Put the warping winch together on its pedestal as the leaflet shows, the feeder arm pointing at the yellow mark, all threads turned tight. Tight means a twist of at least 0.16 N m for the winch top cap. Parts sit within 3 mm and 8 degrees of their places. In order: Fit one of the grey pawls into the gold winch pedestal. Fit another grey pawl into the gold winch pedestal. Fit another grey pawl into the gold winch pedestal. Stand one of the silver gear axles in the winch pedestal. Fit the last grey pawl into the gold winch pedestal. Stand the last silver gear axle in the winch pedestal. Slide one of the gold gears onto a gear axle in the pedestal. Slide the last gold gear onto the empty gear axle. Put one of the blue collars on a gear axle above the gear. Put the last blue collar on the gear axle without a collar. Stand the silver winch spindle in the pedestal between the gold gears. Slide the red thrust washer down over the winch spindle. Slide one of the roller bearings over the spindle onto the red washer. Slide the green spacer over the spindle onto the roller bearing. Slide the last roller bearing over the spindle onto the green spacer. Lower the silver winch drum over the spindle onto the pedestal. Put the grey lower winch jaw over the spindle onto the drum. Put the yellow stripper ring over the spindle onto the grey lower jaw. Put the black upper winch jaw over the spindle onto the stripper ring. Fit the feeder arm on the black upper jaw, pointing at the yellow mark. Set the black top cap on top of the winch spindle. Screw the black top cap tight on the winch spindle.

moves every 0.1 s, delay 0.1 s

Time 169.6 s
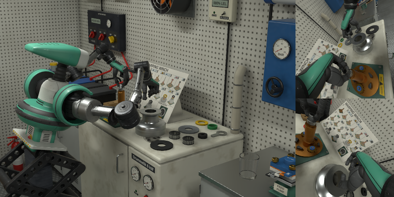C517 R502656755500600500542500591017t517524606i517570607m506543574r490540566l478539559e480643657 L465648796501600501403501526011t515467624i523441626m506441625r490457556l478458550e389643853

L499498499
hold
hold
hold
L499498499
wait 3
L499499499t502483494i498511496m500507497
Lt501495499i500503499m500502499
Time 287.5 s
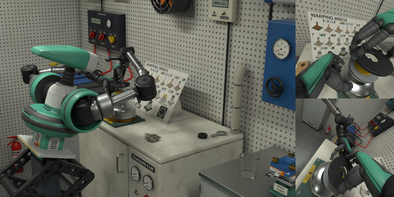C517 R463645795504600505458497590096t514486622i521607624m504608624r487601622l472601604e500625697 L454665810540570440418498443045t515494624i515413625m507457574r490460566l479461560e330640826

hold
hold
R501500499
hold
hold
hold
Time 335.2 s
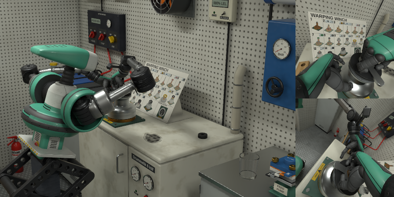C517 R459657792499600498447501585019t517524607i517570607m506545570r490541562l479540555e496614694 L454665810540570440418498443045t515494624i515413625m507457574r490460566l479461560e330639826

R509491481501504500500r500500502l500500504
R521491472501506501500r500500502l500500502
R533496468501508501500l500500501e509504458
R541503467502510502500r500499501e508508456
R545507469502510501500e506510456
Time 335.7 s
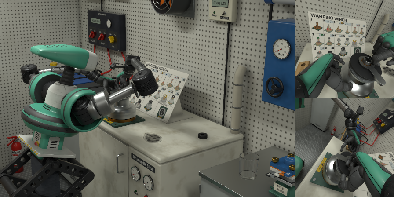C517 R468655781498600500455499589018t517524606i517570608m506544574r490541565l478539559e499615682 L454665810540570440418498443045t515494624i515413625m507457574r490460566l479461560e330639826

R543509473501509501500
R538508477501508500500
R525506485500505500500
R511503493
hold
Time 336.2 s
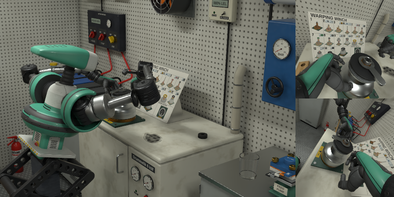C517 R486658770497600503467496594018t517524606i517570607m506544574r490540566l478539559e501620664 L454665810540570440418498443045t515494624i515413625m507457574r490460566l479461560e330639826

hold
hold
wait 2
Rt500499503i500502504m500500503
Rt500491511i500512513m499502518
Rt501478517i501525517m498519539
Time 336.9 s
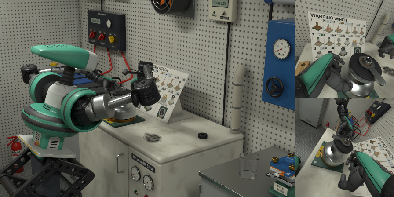C517 R486659770497600502467497594019t517524607i517571609m506544575r490540566l478539559e501621664 L454665810540570440418498443045t515494624i515413625m507457574r490460566l479461560e330639826

Rt501470513i506526511m500551545
Rt500474505i507517503m501554530
Rt497486499i505507500m502541509
Ri502505499m501518500
hold
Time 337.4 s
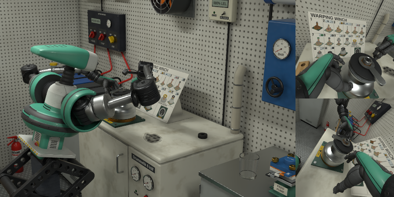C517 R486659770497600502467497594096t517489623i523603625m506599626r490540566l478539559e501621664 L454665810540570440418498443045t515494624i515413625m507457574r490460566l479461560e330639826

Rt499499500
Rm500501500
hold
hold
R515505492501502500500t500506502i500498501m500498500
R531510484501503500500t500512502i500492501m500493500
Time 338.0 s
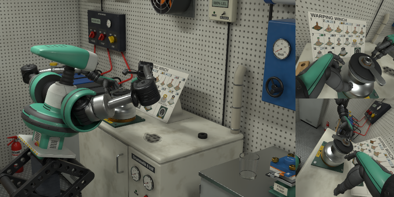C517 R486659770497600502467497594096t515488623i523605625m506606625r490540566l478539559e501621664 L454665810540570440418498443045t515494624i515413625m507457574r490460566l479461560e330639826

R548515477501504501500t500515501i500488500m500488500e500515476
R556516475501504501500t500511500i500489500m500488500e499515476
R561517474501504500500t500508499i500491499m500488500e499515480
R561517474501504500500t500504500i500497500m500496500
R561517475500504500500t501518499i500490500m500490499r500500498l501501498
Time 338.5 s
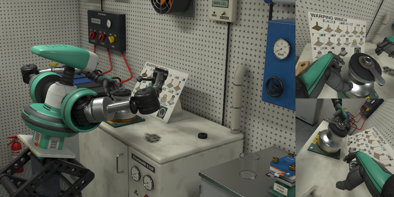C517 R508665759497600505473495596070t515505625i523589625m506591625r490540566l478539559e501628654 L454665810540570440418498443045t515494624i515413625m507457574r490460566l479461560e330639826

R561517475500504500500t500502500i500499500m500499500r500500501l501500500
R560518475499505499500t500509500i500494500m500494500r500500499l500500499e502510500
R560518475499505499500t499492500i500503500m500501500r500500501l500500501e502505504
R560517475498505499500m500501500
R560518475498505498500
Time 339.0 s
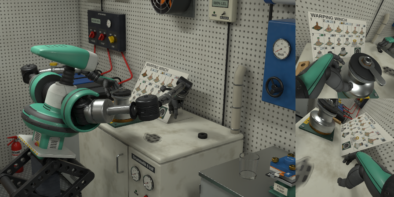C517 R539675746497600505481495598054t515514625i523583625m506584625r490540565l479539559e502634652 L454665810540570440418498443045t515494624i515413625m507457574r490460566l479461560e330639826

R559520475498506498500
R556521475497506498500
R546521478497505499500
R534519482498504499500
R519512490
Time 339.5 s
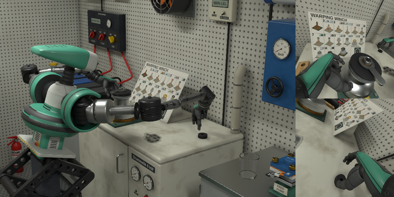C517 R567685734498600501490499599064t514508624i523586625m506586625r490540566l479539559e505639662 L454665810540570440418498443045t515494624i515413625m507457574r490460566l479461560e330639826

R507504496
hold
hold
hold
R500508499
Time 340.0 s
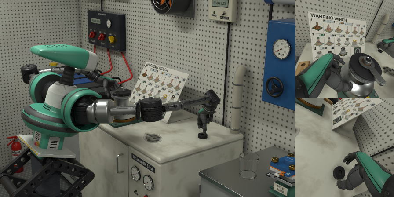C517 R571688731499600500491499600064t514508624i523586625m506586625r490540566l479539559e506640665 L454665810540570440418498443045t515494624i515413625m507457574r490460566l479461560e330639826

R500515498e500502499
R500520498
R500517500
R500512500
hold
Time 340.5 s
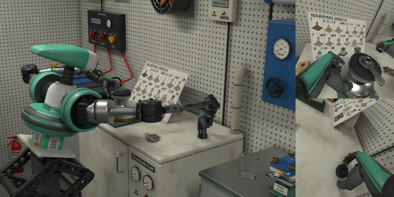C517 R572695730499600500492500600064t514508624i523586625m506586625r490540566l479539559e506642665 L454665810540570440418498443045t515494624i515413625m507457574r490460566l479461560e330639826

hold
Rt501503500i500498500m500497500
Rt501505500i500495500m500495500
Rt500505500m500495500
Rt500505500i500495500m500495500
Rt500504500i500495500m500495500
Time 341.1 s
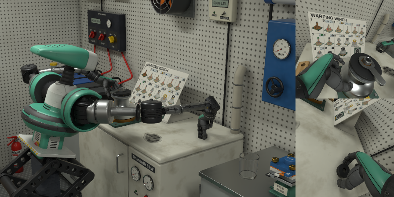C517 R572696730499600500492500600055t515512624i523582625m506582625r490540566l479539559e506643665 L454665810540570440418498443045t515494624i515413625m507457574r490460566l479461560e330639826

Rt500504500i500495500m500495500
Rt500504500i500495500m500495500
Rt500504500i500495500m500495500
Rt500499500i500495500m500499500
Rt500502500i500499500m500499500
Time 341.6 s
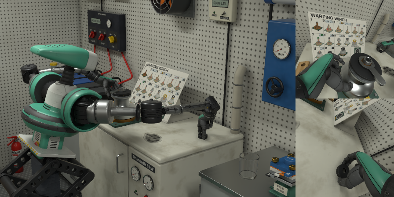C517 R572696730499600500492500600044t515516625i523575626m506575625r490540566l479539559e506643665 L454665810540570440418498443045t515494624i515413625m507457574r490460566l479461560e330639826

Rt500509499i500498499m500497499r500500499l500500499
Rt501516498i500496499m500494498r500500497l501500497
Ri500494499m500493498
Rt501515497i499492499m500492498r500500497l501501497
Rr500500497
Rr500500497l500500498
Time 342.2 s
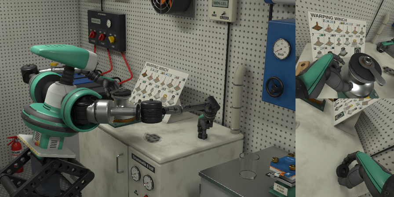C517 R572696730499600500492500600041t515518624i524574625m506574625r490540563l479539556e506643665 L454665810540570440418498443045t515494624i515413625m507457574r490460566l479461560e330639826

Rm500492498r500500497l500500498
hold
R498495501r500501497l500501498
R497487502500498500500
R489480506499494499500
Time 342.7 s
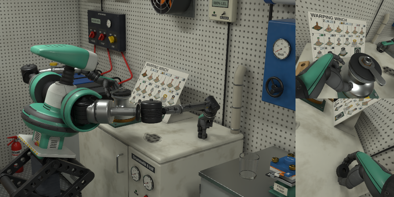C517 R571695731499600500491500600041t515518624i524574625m506574625r491541558l479540553e506642665 L454665810540570440418498443045t515494624i515413625m507457574r490460566l479461560e330639826

R477479512499489499500r499501499l500501499
R464478519499485500500
R454476525499481500500e498486496
R448474528499479500500r500501499
R445473529498479500500
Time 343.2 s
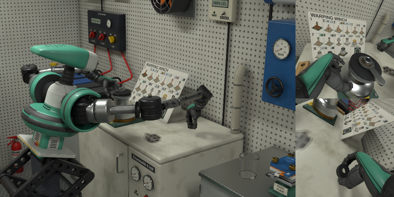C517 R556684739501600499468501595041t515518624i524574625m506574625r490542557l478542551e505638663 L454665810540570440418498443045t515494624i515413625m507457574r490460566l479461560e330639826

R445473530499480500500
R445473531499480500500e499487512
R445473531499480501500e499487517
R446473531499481501500e498485520
R446473530500481501500
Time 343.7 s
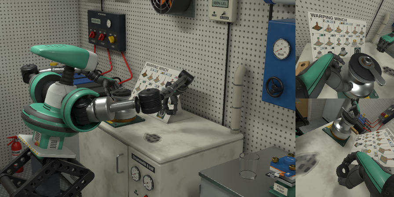C517 R529670754502600497437503578041t515518624i524574625m506574625r490542556l478542551e505631667 L454665810540570440418498443045t515494624i515413625m507457574r490460566l479461560e330639826

R446472530500481500500
R446473530500481501500
R446473531501481501500e494486534
R446474532501481501500e491485536
R446474532501481501500e488486540
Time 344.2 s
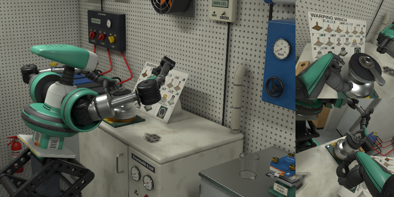C517 R502657770502600499416503553041t515518624i524574625m506574625r490542556l478542551e503625681 L454665810540570440418498443045t515494624i515413625m507457574r490460566l479461560e330639826

R446476532500481501500e485490542
R446476532501481502500e481488547
R447481532500481502500e477492548
R449485532500482501500e473494548
R456492530500485501500e472496543
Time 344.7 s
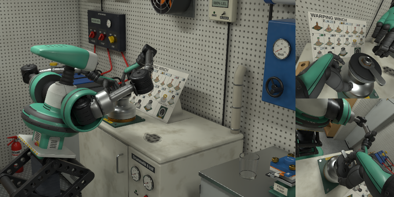C517 R476646786500600499403500523041t515518624i524574625m506574625r490542556l478542551e495619703 L454665810540570440418498443045t515494624i515413625m507457574r490460566l479461560e330639826

R467500524501489501500
R481505516501494501500
R493503507501497500500
hold
R500499499500500500500
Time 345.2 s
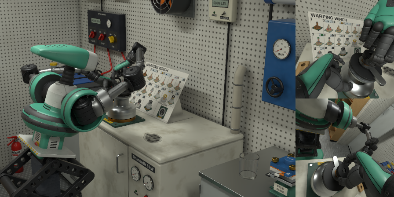C517 R464646796500600500400500509041t515518624i524574625m506574625r490542556l478542551e486619718 L454665811540570440418498443045t515494624i515413625m507457574r490460566l479461560e330639826

hold
R500500500
R501502500
R501503500500500501500
R501504500500500502500
R501505500
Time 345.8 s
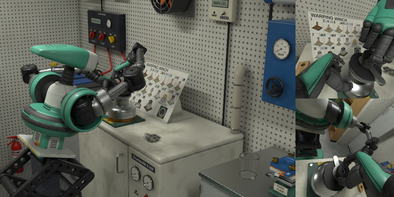C517 R464647796499600500400499509041t515518624i524574625m506574625r490542556l478542551e486619718 L454665810540570440418498443045t515494624i515413625m507457574r490460566l479461560e330639826

R501505499
R500504499
R500503499
R500504500
R500504500
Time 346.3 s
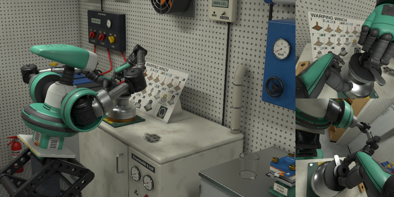C517 R464649795498600500400498509041t515518624i524574625m506574625r490542556l478542551e487621717 L454665810540570440418498443045t515494624i515413625m507457574r490460566l479461560e330639826

R500504500
R500500500
hold
hold
hold
hold
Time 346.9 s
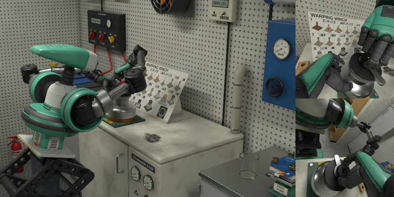C517 R464649795498600500400498509041t515518624i524574625m506574625r490542556l478542551e487621717 L454665810540570440418498443045t515494624i515413625m507457574r490460566l479461560e330639826

hold
R500500500501522500500
R500500501501544500500e524489456
R501500500501556500500
R501500501501557501500e511472449
R501500501501558500500
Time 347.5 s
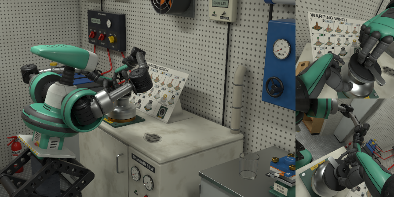C517 R464649796498600501421498561041t515518624i524574625m506574625r490542556l478542551e494618704 L454665810540570440418498443045t515494624i515413625m507457574r490460566l479461560e330639826

R501500501501558500500e485454463
R502500501502557500500
R502500501502557500500e453441484
R502499501501556500500
R503499501501556500500e451463509
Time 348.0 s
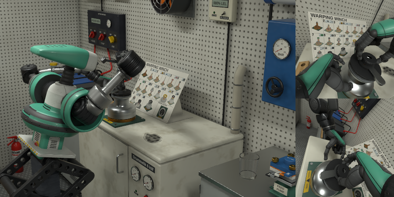C517 R464650796500600502506498600041t516517624i524574625m506573625r490542556l478542551e484595688 L454665810540570440418498443045t515494624i515413625m507457574r490460566l479461560e330639826

R503499501501556500500e469485520
R503499502501557500500e483500531
R502499502501558500500e490509541
R502499501501558500500m500495499r500501500e496519548
R502499500501558499500e499529552
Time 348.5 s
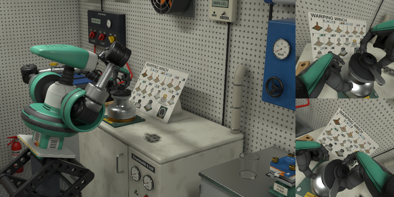C517 R465650796501600502585498552041t516515624i524572625m506572625r490542556l478542551e469587699 L454665810540570440418498443045t515494624i515413625m507457574r490460566l479461560e330639826

R501499500500555500500e499536552
R501499500500538500500
R501499500500518500500e499514517
R501499499
Rt505517498i499496499
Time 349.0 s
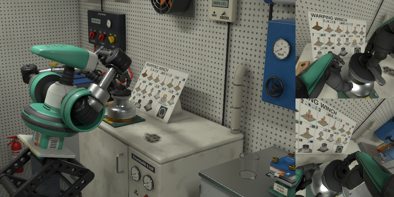C517 R465650796503600501600497491041t512516624i523571625m506572626r490543556l478542551e468598718 L454665810540570440418498443045t515494624i515413625m507457574r490460566l479461560e330639826

R501499500499500501500
hold
hold
R501499499499499502500t502510499i500497499m500497499
R500499499499499503500t500501500i500499500m500499500e507505500
Rt500499500i500501500m500501500e509508501
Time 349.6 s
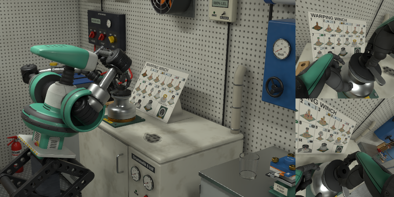C517 R465650796502600501600498491042t514515624i523572625m506572626r490543556l478542551e468598718 L454665810540570440418498443045t515494624i515413625m507457574r490460566l479461560e330639826

R500499499500496502500t500499500i500502500m500502500
R499500499499477501500t500498500i500502500m500503500
R499500500499457501500t500498500i500503500m500503500
R500501499499444500500t500496500i500507500m500507500r500499502l500499502
R500501499500440500500t501499500r500500504l500499503e541514460
